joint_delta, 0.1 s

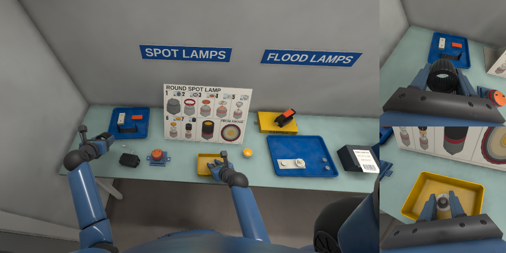R joints 1 -19 98 23 -38 148, 454 -169 26, 67 23 -71, 32 -95 0, 32. L joints 20 0 102 24 -57 149, 583 315 156, 76 -9 -64, -12 -99 0, 58. Torso joints 772. Base. Camera 102 -9 887, 56 -7 -82, -13 -99 0

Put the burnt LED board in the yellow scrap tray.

R502499504501496498500 L500500500500500500490 B500500500
